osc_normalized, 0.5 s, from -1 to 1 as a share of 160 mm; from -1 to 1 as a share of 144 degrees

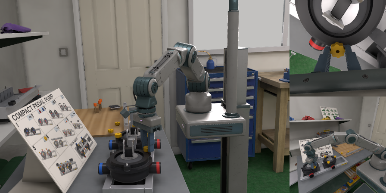R 383 593 975, 0 0 -100, 55 -84 0, 28. Base. Camera 435 1627 1399, -5 -97 -22, -100 6 -4

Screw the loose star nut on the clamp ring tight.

[-0.007, -0.001, -0.001, 0.001, 0.001, -0.301, 1.00, 0.000, 0.000, 0.000]
